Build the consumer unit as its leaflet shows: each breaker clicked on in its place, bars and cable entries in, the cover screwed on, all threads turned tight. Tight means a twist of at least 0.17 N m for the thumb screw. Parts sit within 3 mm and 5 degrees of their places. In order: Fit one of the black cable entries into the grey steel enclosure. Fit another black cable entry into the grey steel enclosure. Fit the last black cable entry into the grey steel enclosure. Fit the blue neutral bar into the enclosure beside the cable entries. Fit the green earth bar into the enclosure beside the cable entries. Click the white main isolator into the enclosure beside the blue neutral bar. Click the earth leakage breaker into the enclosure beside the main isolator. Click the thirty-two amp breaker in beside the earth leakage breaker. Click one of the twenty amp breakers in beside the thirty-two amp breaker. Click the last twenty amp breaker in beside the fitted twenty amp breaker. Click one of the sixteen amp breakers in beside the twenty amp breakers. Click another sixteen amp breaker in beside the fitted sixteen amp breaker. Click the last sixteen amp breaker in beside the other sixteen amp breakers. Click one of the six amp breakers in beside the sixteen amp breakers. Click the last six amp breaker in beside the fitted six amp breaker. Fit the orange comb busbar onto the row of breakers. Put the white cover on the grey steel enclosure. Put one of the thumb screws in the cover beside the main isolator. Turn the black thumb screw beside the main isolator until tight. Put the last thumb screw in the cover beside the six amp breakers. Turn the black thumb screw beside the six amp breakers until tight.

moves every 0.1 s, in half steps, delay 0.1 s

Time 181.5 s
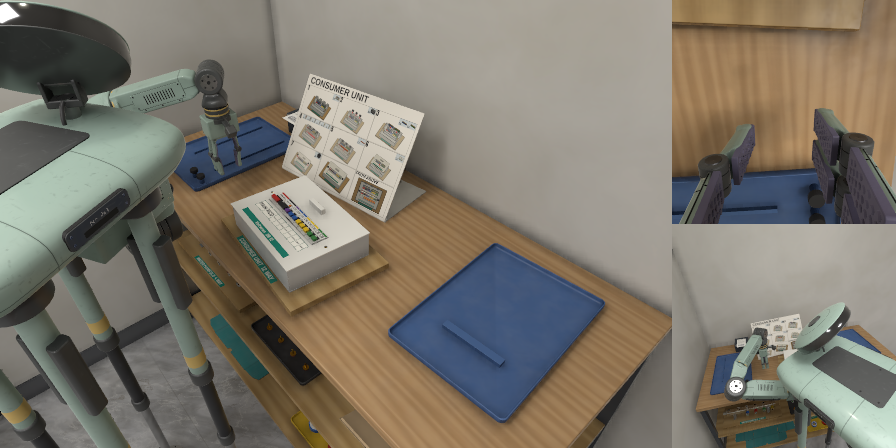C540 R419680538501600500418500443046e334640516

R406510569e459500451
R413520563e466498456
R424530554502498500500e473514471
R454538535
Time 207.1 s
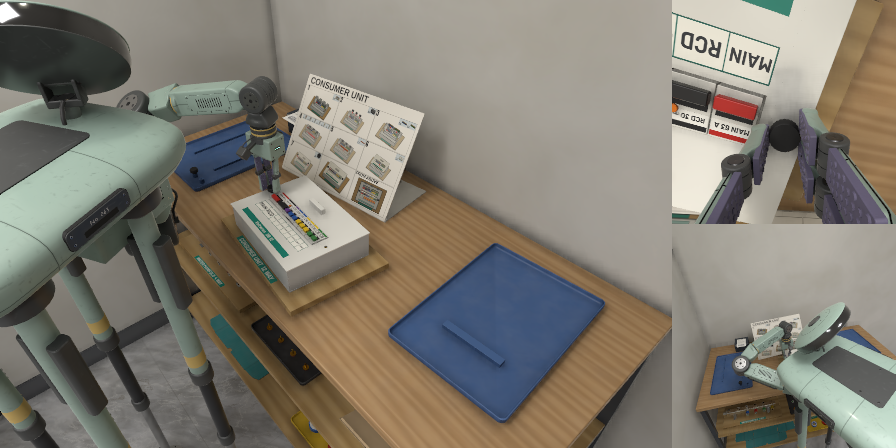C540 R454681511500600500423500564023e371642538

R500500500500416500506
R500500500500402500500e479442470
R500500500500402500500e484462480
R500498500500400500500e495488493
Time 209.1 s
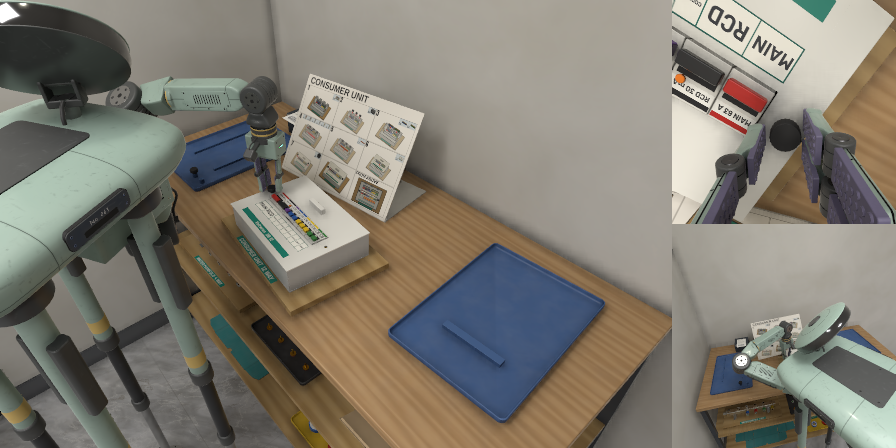C540 R455681511500600500405500532029e368633533

R500500500500390498500e498500500
R502500500500388498500e496496498
R500500500500404500488e501510506
R500500500500482500500e512538519
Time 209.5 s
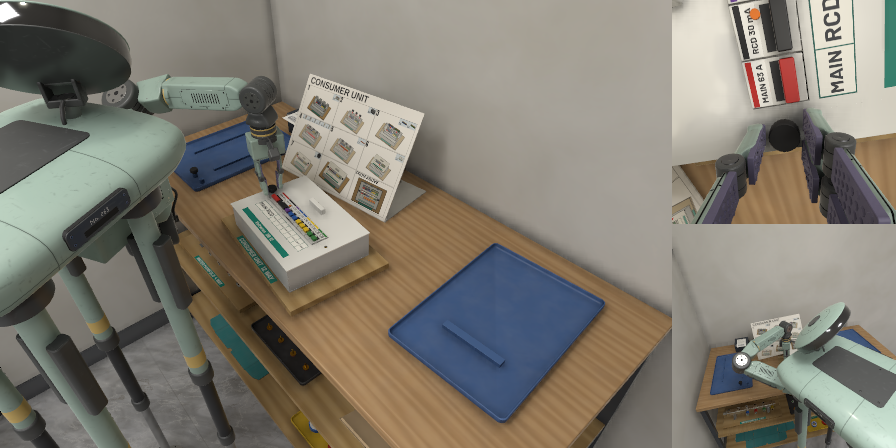C540 R454681511500600500413500451029e367632533

R500500500500566500500
R500500500500604500500e514540520
R500500500500610500500e507516509
R500500500500610500500e502504502
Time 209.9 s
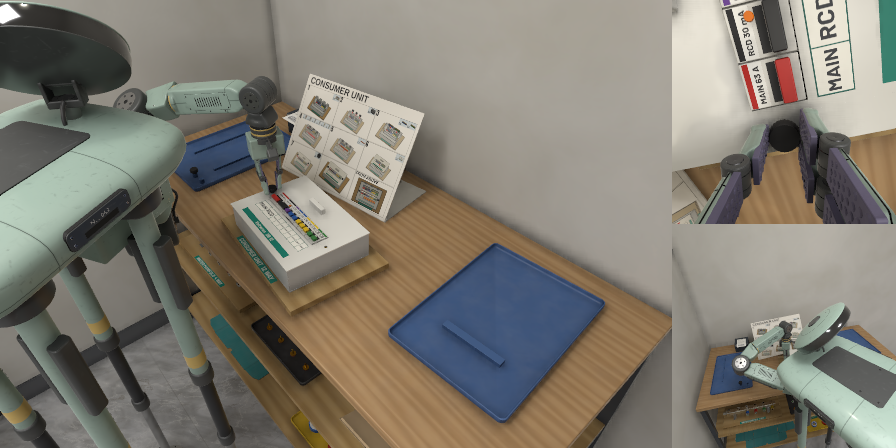C540 R454681511500600500403500475023e370640537

R500500502500610500492e500502500
R500500502500610500500e500502500
R500500502500596500510e498492496
R502500500500518500506
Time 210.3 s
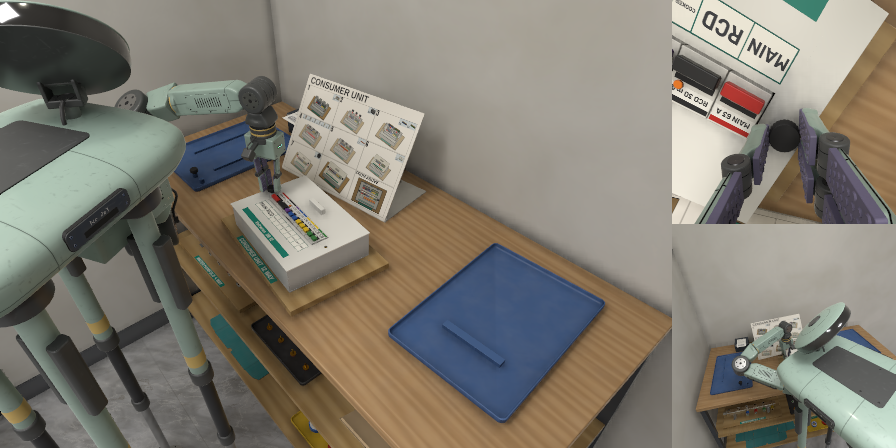C540 R454681511500600500416500555023e370641538

R502500500500436500500e485448474
R500500500500398500500e486456476
R498500500500390500500e492472485
R500500500500390500500e496490496
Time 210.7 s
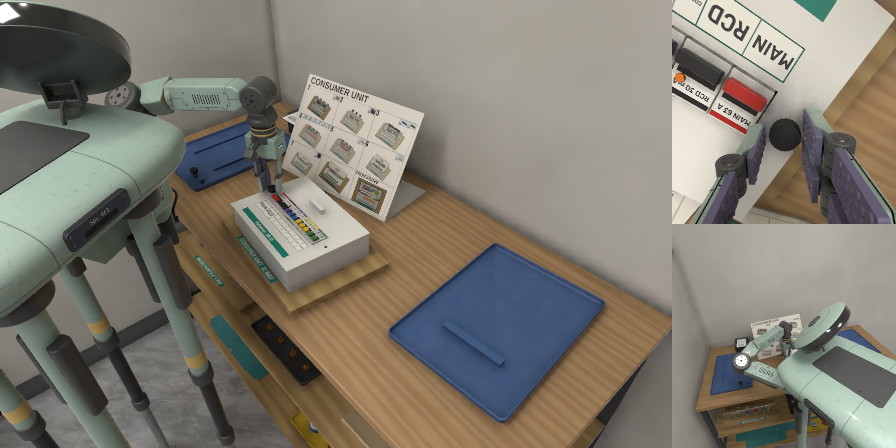C540 R454681511500600500405500531029e368633534

R500500500500390500500e500500500
R500500500500390500500e500502500
R500500500500404500488e502508504
R500500500500482500500
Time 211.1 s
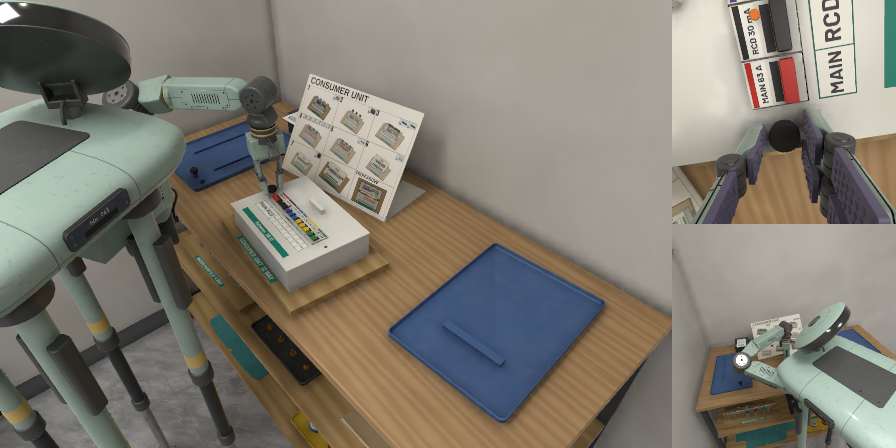C540 R454681511500600500413500451029e368632533

R500500500500566500500
R500500500500602500500
R500500500500608500500e511528513
R500500500500610500492e498498500
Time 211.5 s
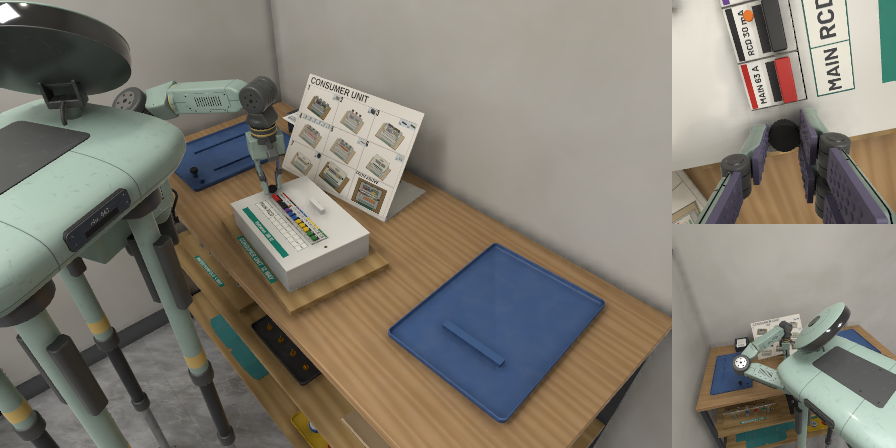C540 R454681511500600500403500475023e371641537

R500500500500612500500e500500500
R500500500500612500500e502504502
R500500500500598500510e497488494
R502500500500524500506e486462482
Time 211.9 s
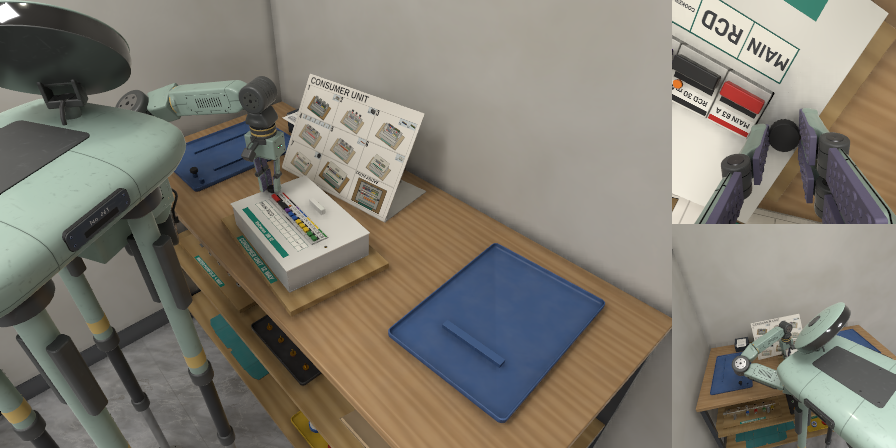C540 R454681511500600500416500555023e371641538

R502500500500444500500
R500500500500408500500
R498500500500400500500e491478487
R498500500500400500500e500508504
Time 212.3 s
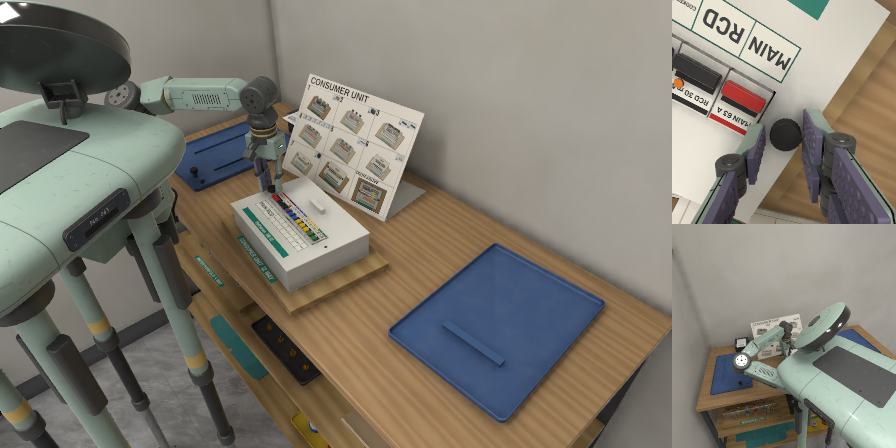C540 R455681511500600500407500537029e368632533

R500500500500400500500e500504502
R500500500500402500500e500496498
R500500500500408500500e498496498
R500500502500444500500
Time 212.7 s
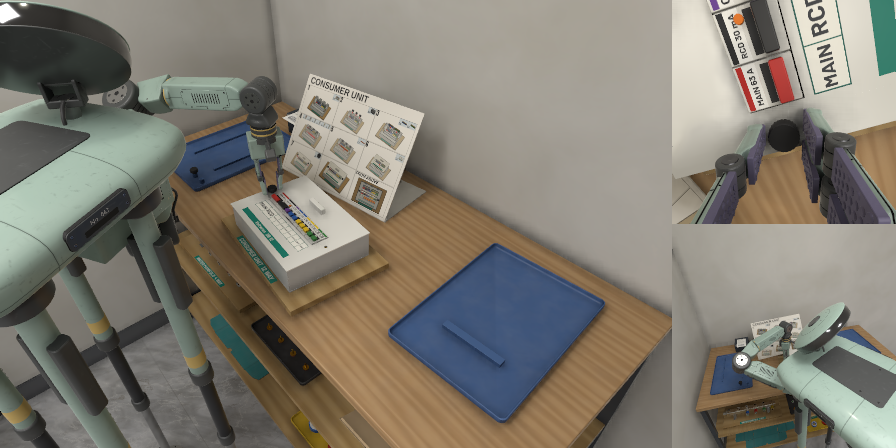C540 R454681511500600500407500463029e368632533

R500500502500478500500
hold
hold
R500500498500544500488
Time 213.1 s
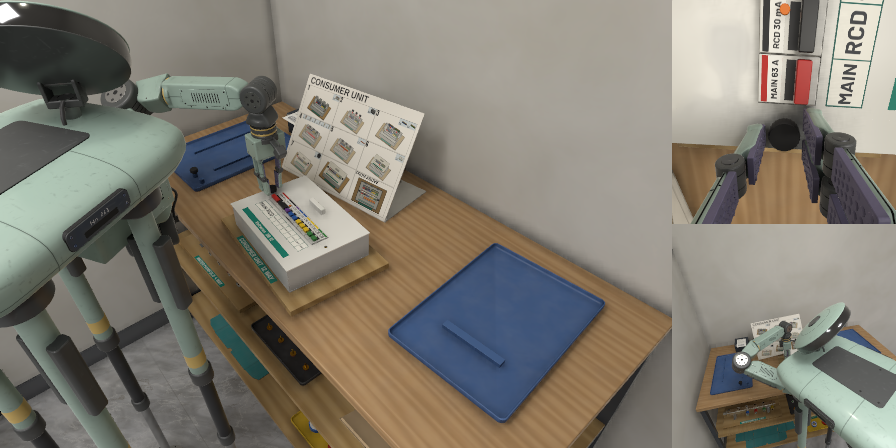C540 R454681511500600500419500441029e367631532

R500500498500584500500
R502502500500598500500
R500500500500598500500e510530515
R500500500500598500500e506510505
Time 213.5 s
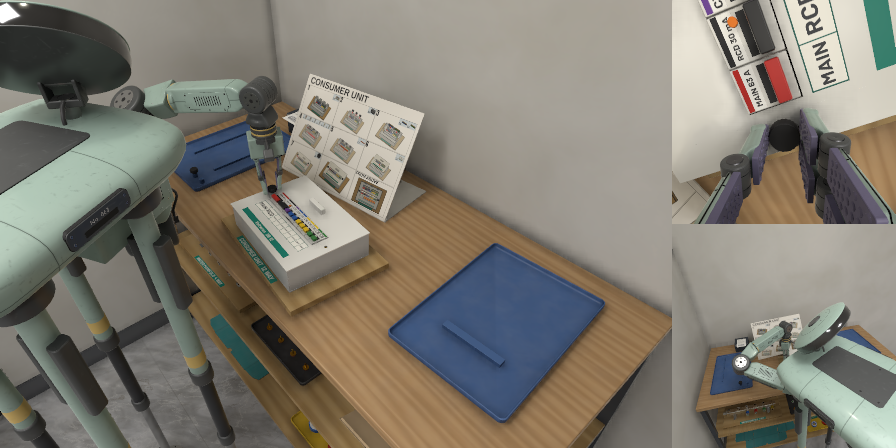C540 R454681511500600500401500487024e370639537

R500500500500600500500e500502500
R500500500500598500493e500498498
R500500500500584500510e500500500
R502500500500510500506
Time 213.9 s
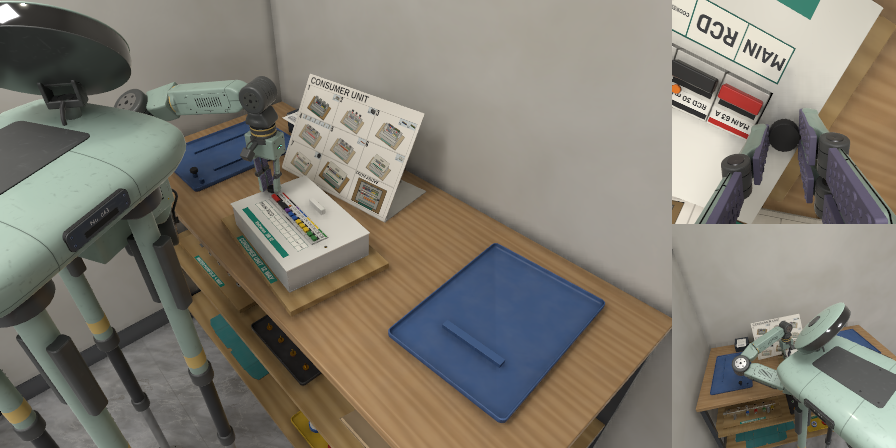C540 R454681511500600500418500558023e370640537

R502500500500434500500e484452478
R500500500500396500500e481444472
R498500500500388500500e490470483
R500500500500388500500e498498498
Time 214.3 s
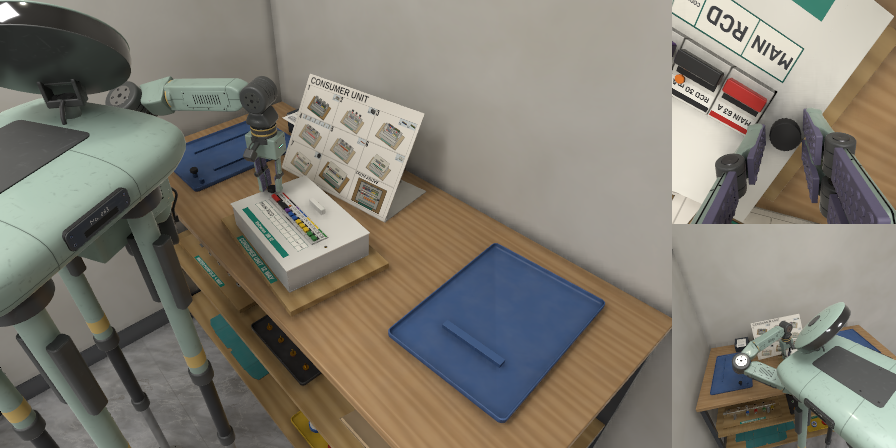C540 R454681511500600500405500533029e368633534

R500500500500390500500e498496498
R500500500500388500500e496494498
R500500500500406500488e501510506
R500500500500480500500e510538521
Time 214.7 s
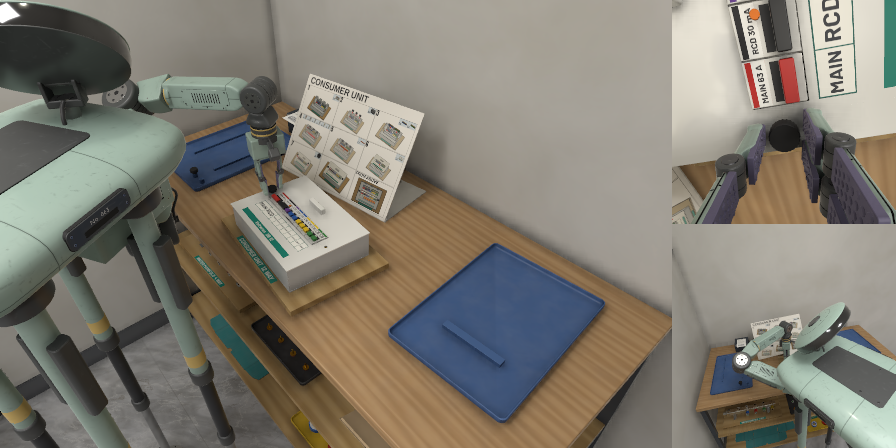C540 R454681511500600500412500452029e368631533

R500500500500564500500
R500500500500604500500e512540519
R500500500500612500500e505518509
R500500500500610500492e500504502
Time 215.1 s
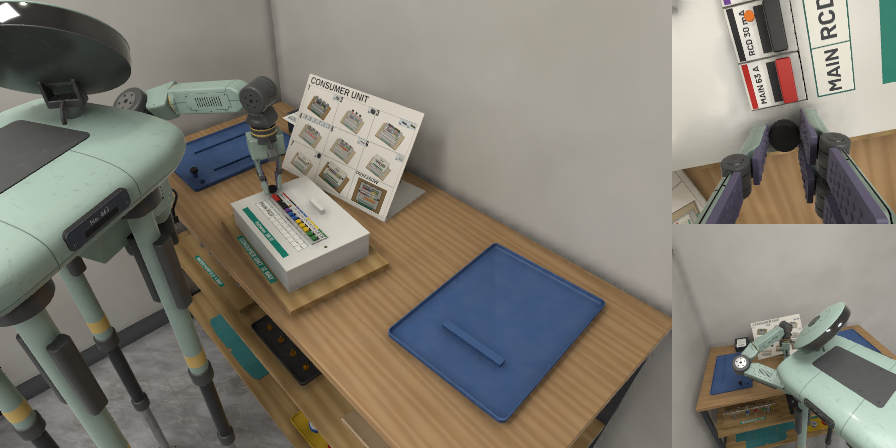C540 R454681511500600500403500475023e370640537

R500500500500610500500e500502500
R500500500500610500500e500502500
R500500500500598500510e496492496
R502500500500518500506
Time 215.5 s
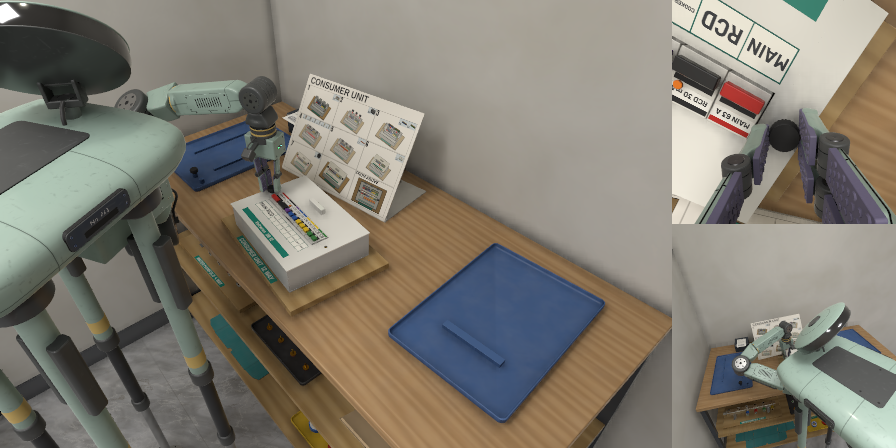C540 R454681511500600500416500555023e370641537

R502500500500436500500e484450476
R500500500500396500500e486458478
R498500500500390500500e490474485
R500500500498388500500e495490493
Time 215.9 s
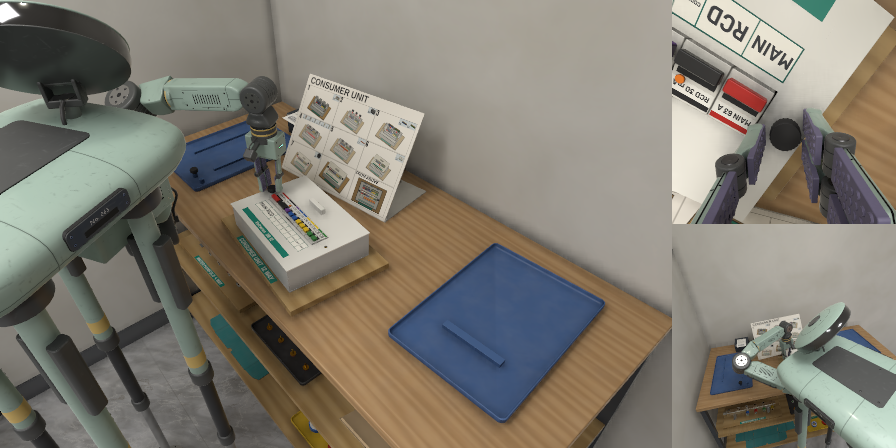C540 R454681511500600500405500532029e368633534

R500500500500390500500e500502502
R500500500500390500500e500502502
R500500500500404500488e502508504
R500500500500480500500
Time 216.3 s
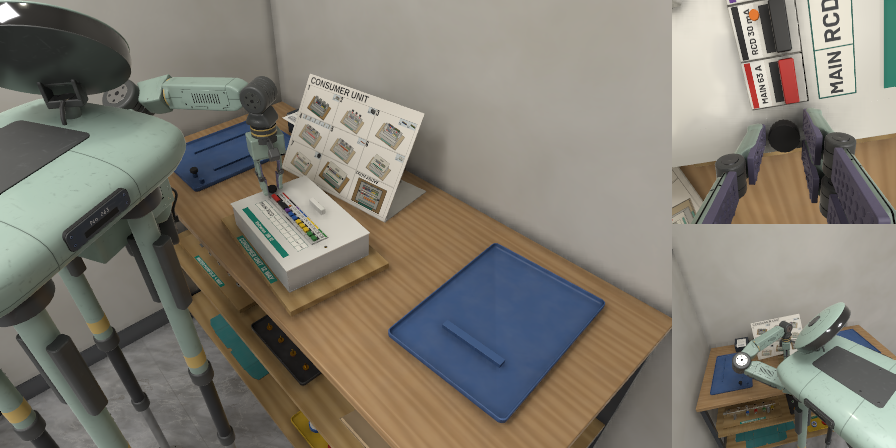C540 R454681511500600500412500452029e368632533

R500500500500566500500
R500500500500604500500e517552526
R500500500500610500500e511528513
R500500500500610500500e500500500
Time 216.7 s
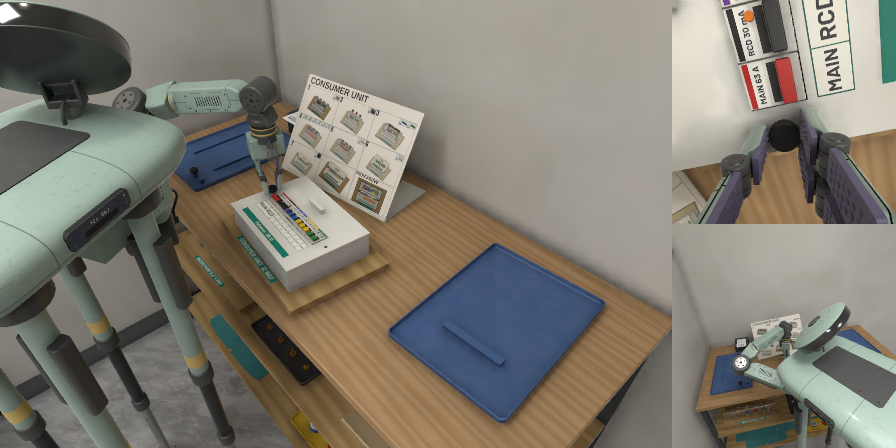C540 R454681511500600500403500475023e370640537

R500500500500612500492e500502502
R500500500500610500500e502504502
R500500500500594500510e495486493
R502500500500518500506e486460480
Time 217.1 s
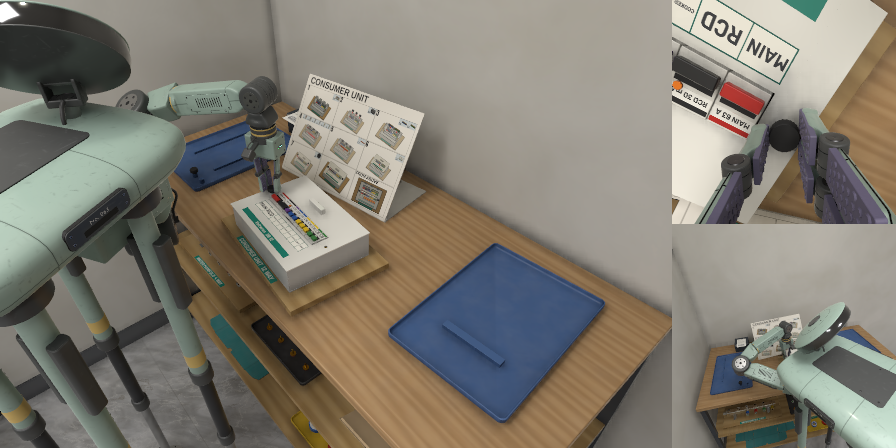C540 R454681511500600500416500555023e371641538

R502500500500436500500
R500500500500398500500e488468483
R498500500500388500500e491480489
R500500500500388500500e494490495
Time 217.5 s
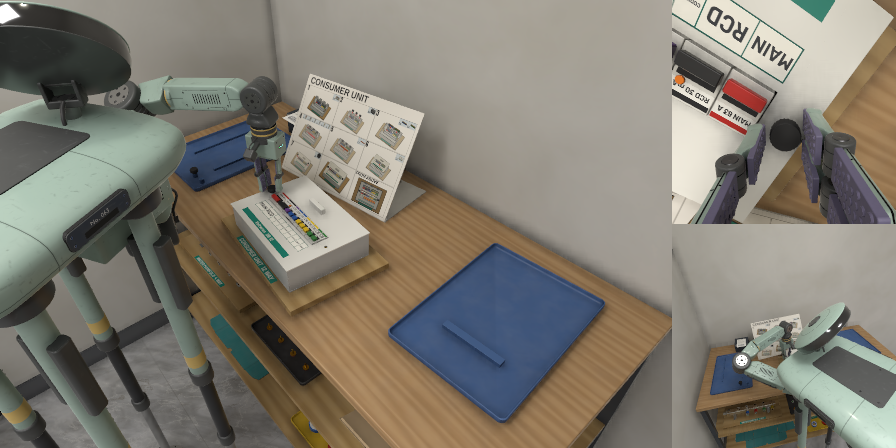C540 R454681511500600500405500533029e368633533

R500500500500388500500e500502502
R500500500500390500500e504508504
R500500502500402500488e500502500
R500500500500478500500
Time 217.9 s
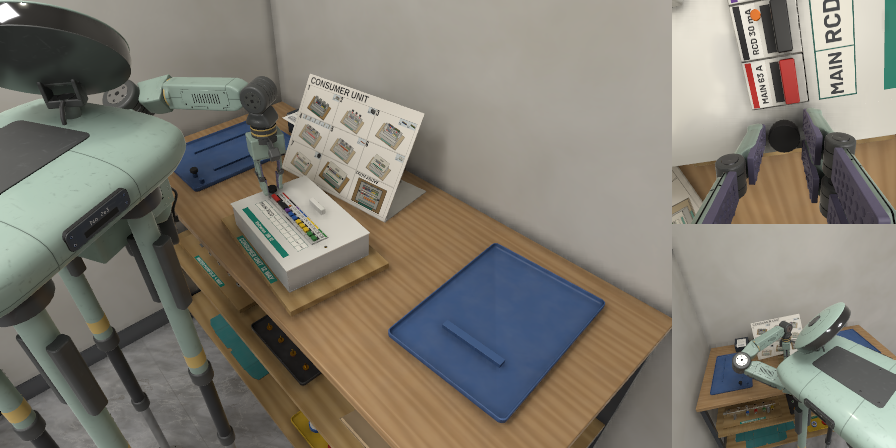C540 R454681511500600500413500450029e368632533

R500500500500558500500
R500500500500594500500
R500500500500600500500e512534517
R500500500500598500500e505518509
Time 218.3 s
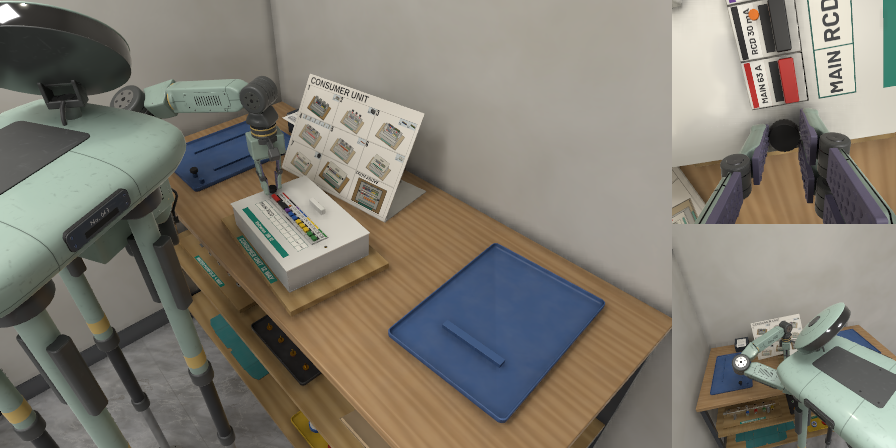C540 R454681511500600500405500470023e370639537

R500500500500598500492e500504502
R500500500500598500500e500500500
R502500500500592500500e500494498
R502500500500558500504
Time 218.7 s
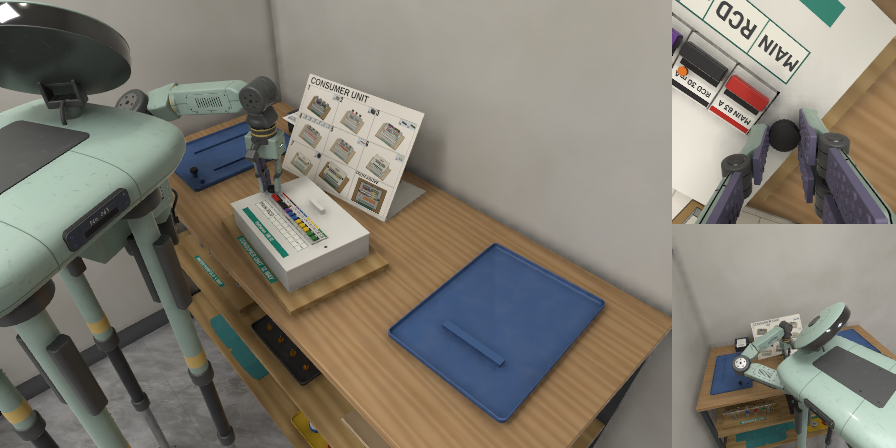C540 R454681511500600500409500542023e371641538

hold
hold
hold
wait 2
R500500500500458500510e487472487
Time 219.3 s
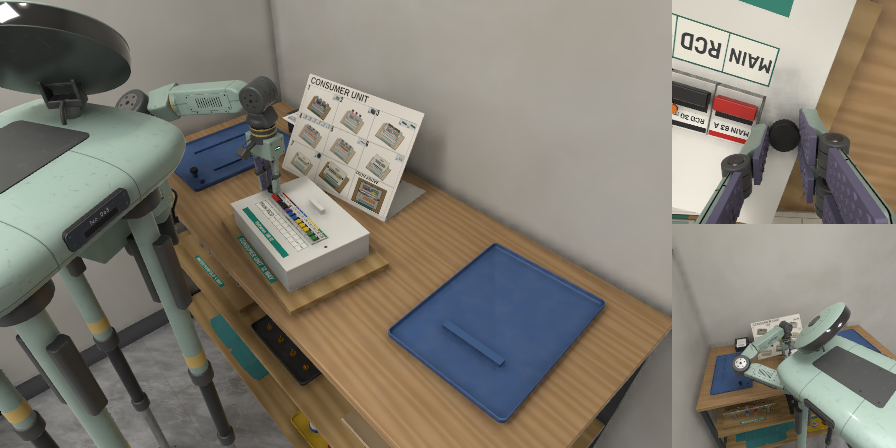C540 R454681511500600500423500564023e371641538

R500500500500416500506
R500500500500402500500
R500500500500400498500e490474485
R500500500500400498500e496500500
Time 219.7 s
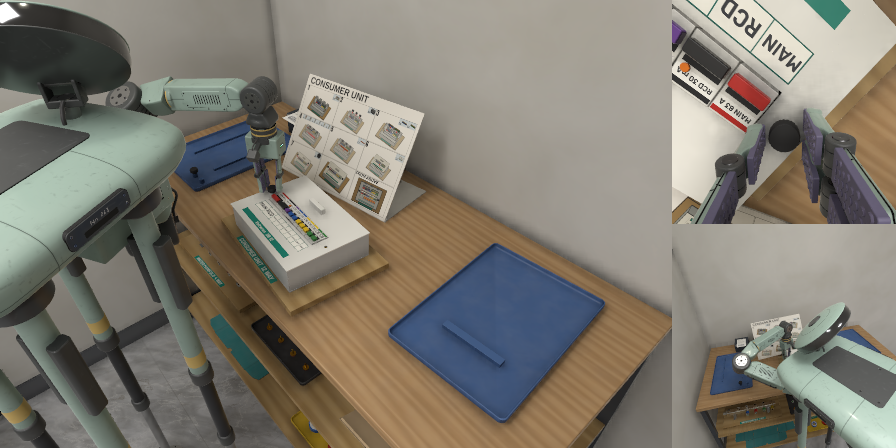C540 R454681511499600500402499521029e368633534

R500500502500400500500e498500500
R500500500500400500500e500502500
R500500500500414500488
R500500500500488500500e503514508
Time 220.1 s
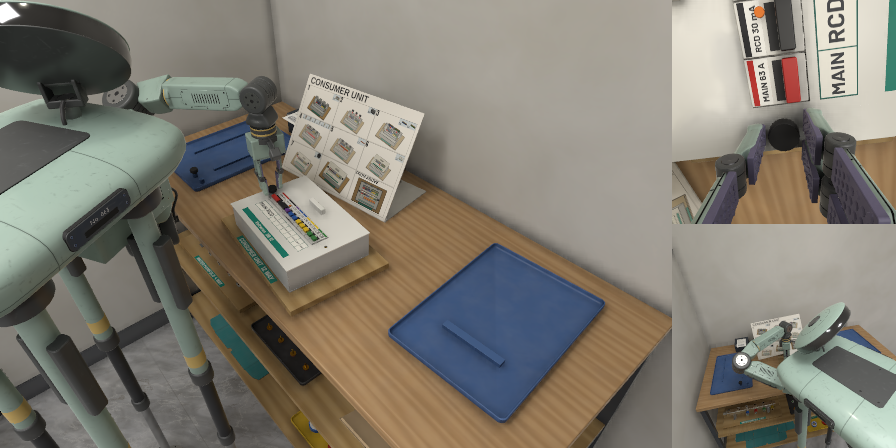C540 R454681511500600500414500449029e368632533

R500500500500566500500
R500500498498604500500
R500500498500610500500e510530515
R500500498500614500492e505514507
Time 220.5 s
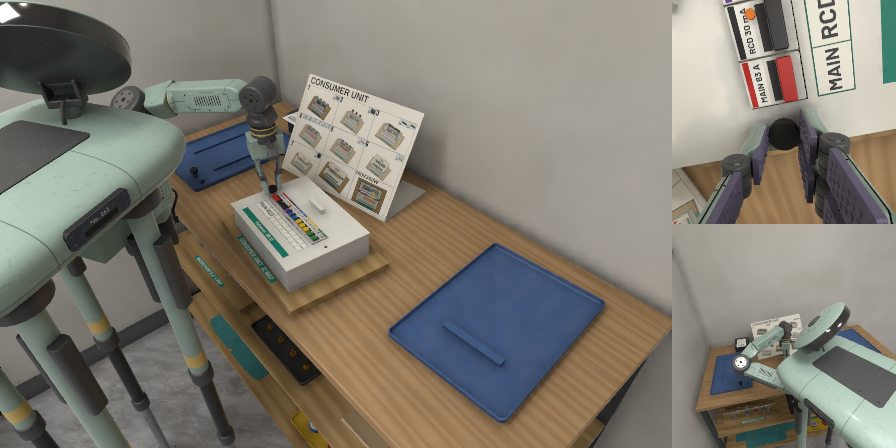C540 R454681511500600500404500473023e370639537

R500500498500614500500e502506502
R500500498500610500500e498496498
R500500498500598500510e496490496
R500500500500520500506e489472487
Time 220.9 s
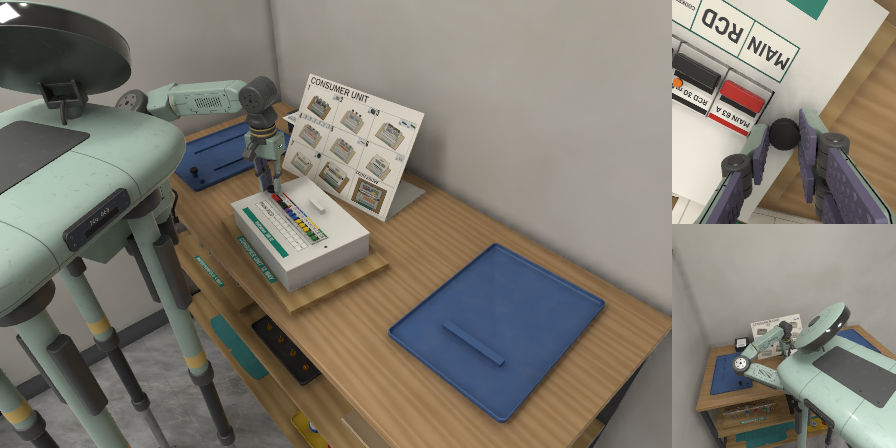C540 R454681511500600500416500554023e370641537

R500500500500434500500
R498500500500396500500e486458478
R500500500500390500500e492472485
R500500500498390500500e497490494
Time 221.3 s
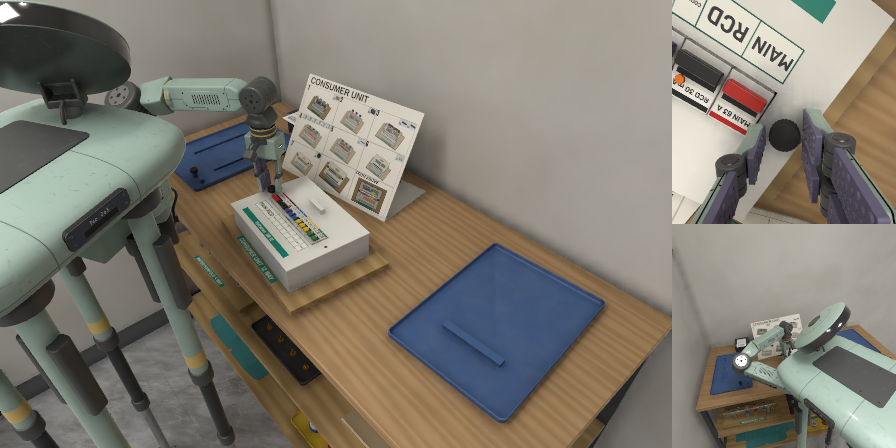C540 R454681511500600501405500531029e368633534

R500500500498388500500e500502500
R500500500500390500500e500502500
R500500500500406500488e502508504
R500500500500478500500
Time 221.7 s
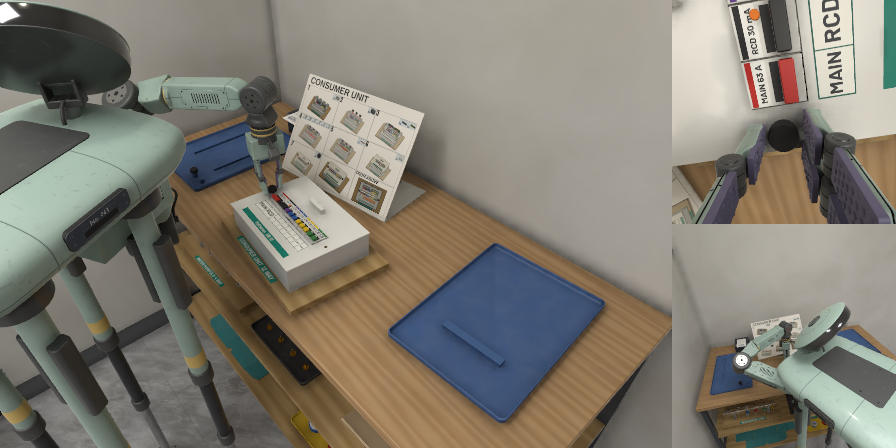C540 R454681511500600500413500451029e367632533

R500500502500556500500
R500500500500592500500
R500500500500600500500e510530515
R500500500500598500492e506510505
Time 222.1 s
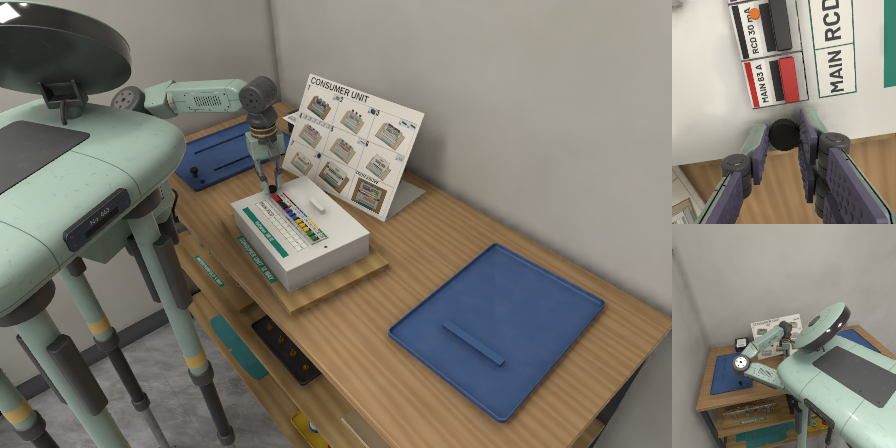C540 R454681511500600500405500470023e370640537

R500500498500600500500e500504502
R500500498500602500500e500500500
R500500500500594500500e500500500
R500500500500562500500
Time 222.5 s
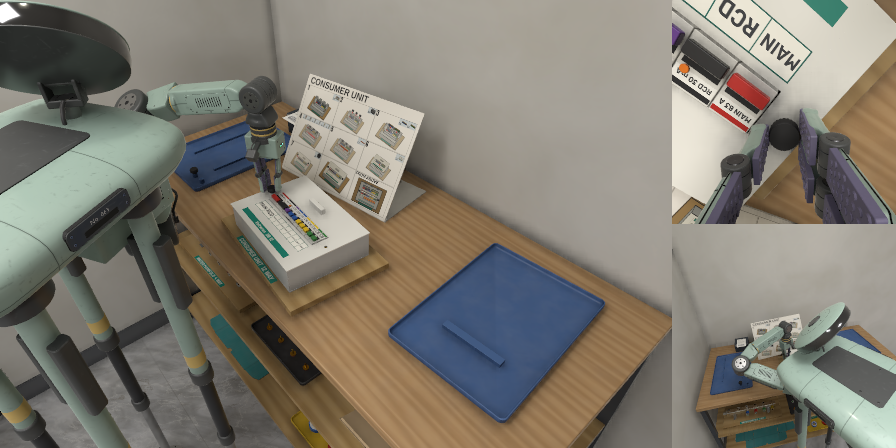C540 R454681511500600500409500541023e370641537

hold
hold
R500500500500504500504
hold
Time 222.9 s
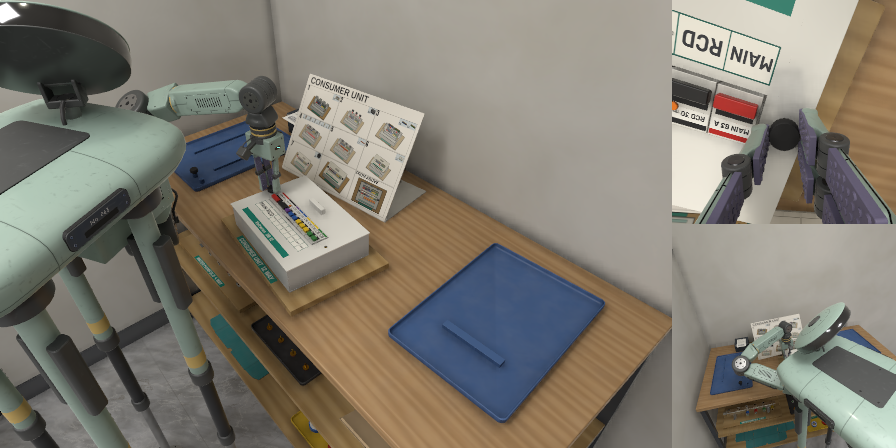C540 R454681511500600500423500563022e371641538

hold
R500500500500502500510
R500500500500502500508
hold
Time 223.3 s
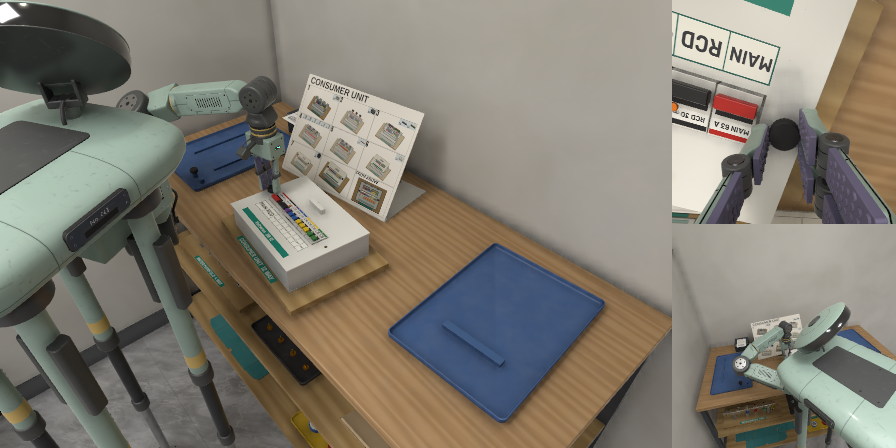C540 R454681511500600500423500564023e371642538

R500500500500500500500
R500498500
R498484500
R491470505500500500515
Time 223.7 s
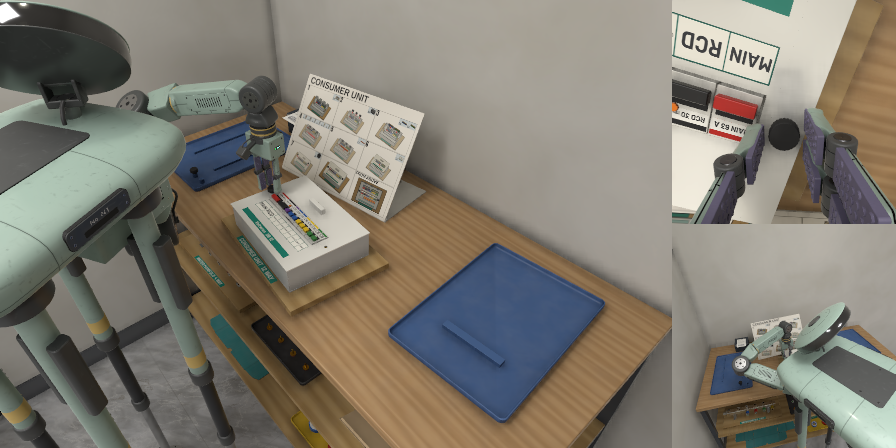C540 R454680511500600500423500564031e371642538

R467466527500494500500e456476477
R440474550500486500500e420474461
R419492564500480500500e404500460
R408508573500480500500e395502447
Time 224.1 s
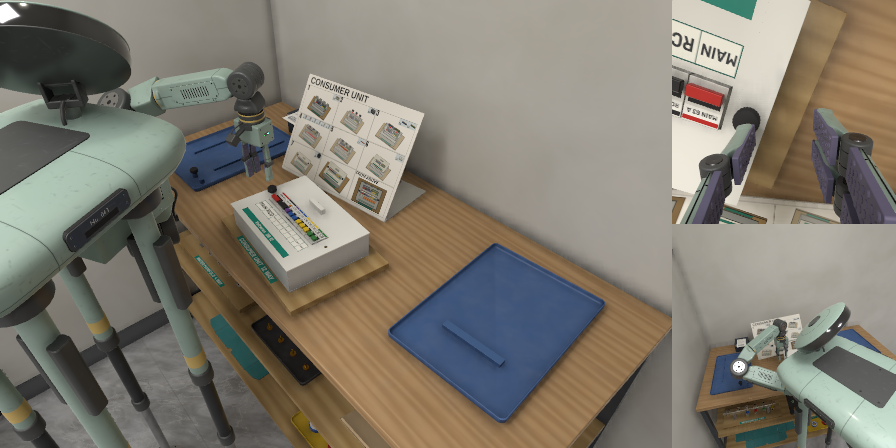C540 R445674519500600500419500559046e362637533

R408516575500480500500e403506444
R406516575500480502500e415514447
R408518575500480502500e426500440
R410518573502480502500e436500443
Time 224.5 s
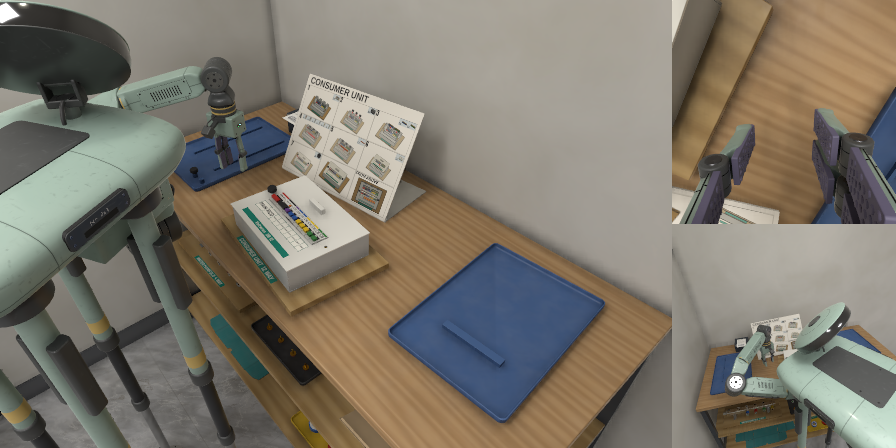C540 R425677535501600499411501546046e340640522

R408516573502478502500e447514454
R407516577502478500500e455504453
R407518577502480500500e465490452
R410516573502480502500e472498463
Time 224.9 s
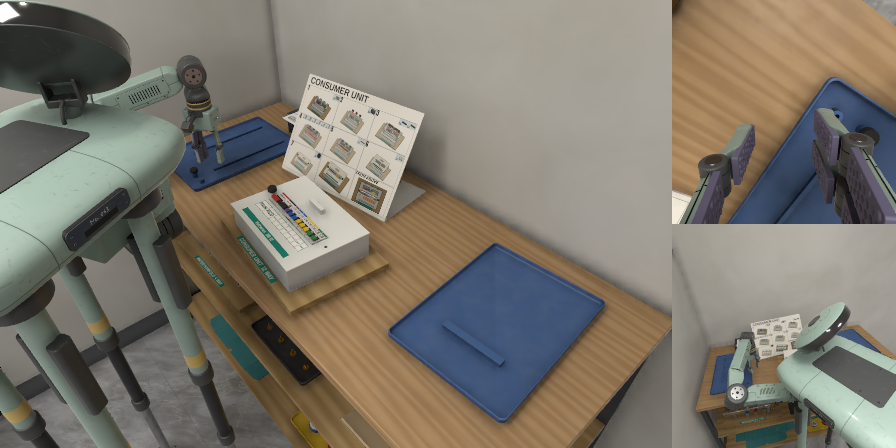C540 R404681551501600500405501531046e328641510

R412518571500480502500e478512478
R421524564500482500500
R451530541502488500500
R480530518
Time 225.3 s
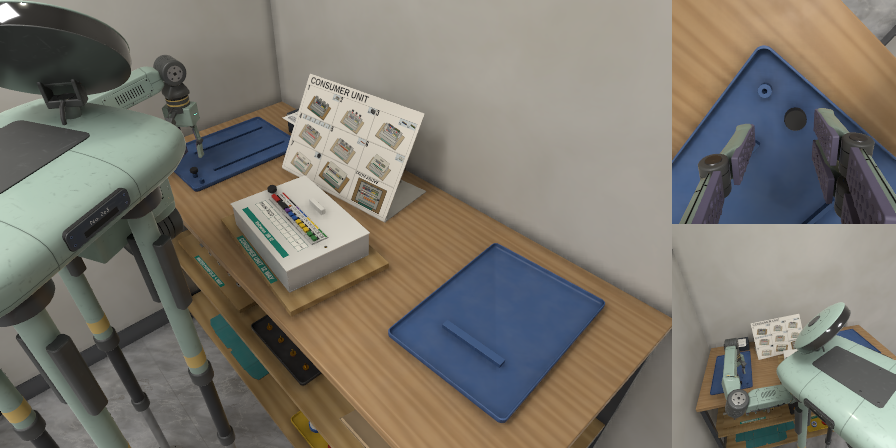C540 R386686565501600499401501517046e323643504

R495520506
hold
hold
hold
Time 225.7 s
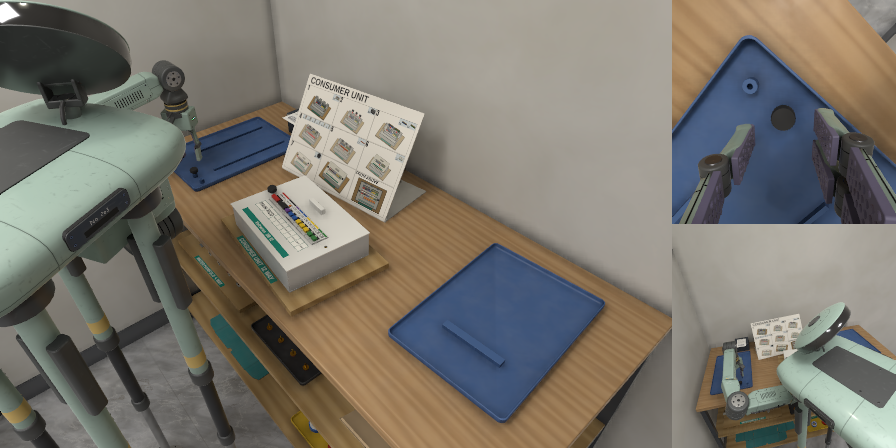C540 R385689567500600500401500516046e322645504

R502510500500500500486
R502522500
R500534500
R500542500
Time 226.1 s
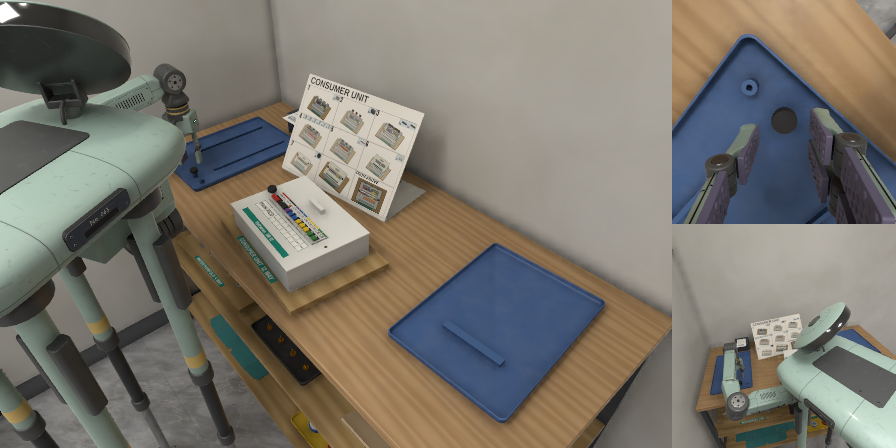C540 R385692567500600500401500516035e322646504

R500538500
R502524500
R500512500
hold
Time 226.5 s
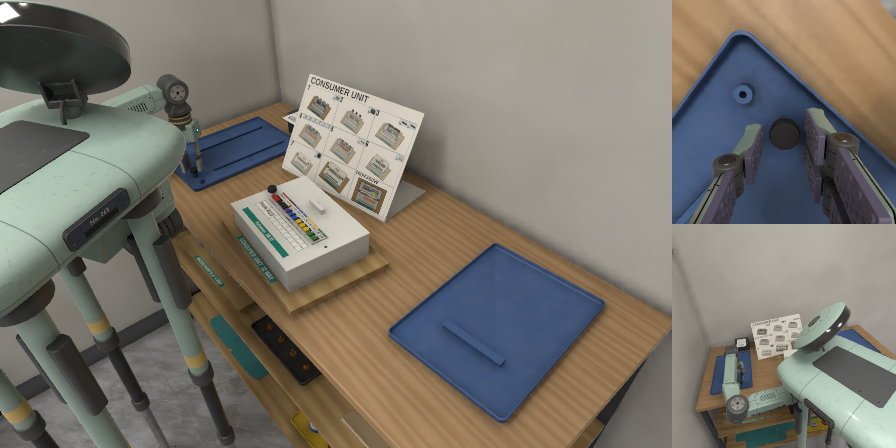C540 R385699567500600500401500516032e321650504

R500500500
R500498500500500500490
R500500500
hold
hold
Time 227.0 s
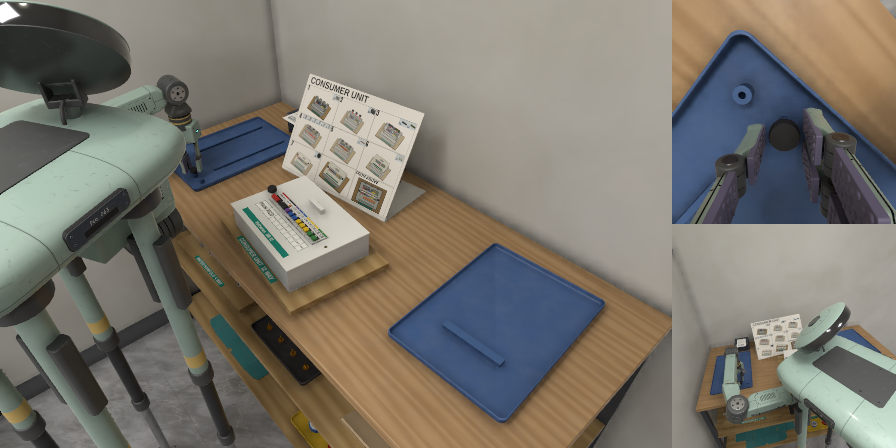C540 R385699567500600500401500516026e321650505

hold
hold
R500482500500500500490
R500460500500500500490
R502426496500500500490
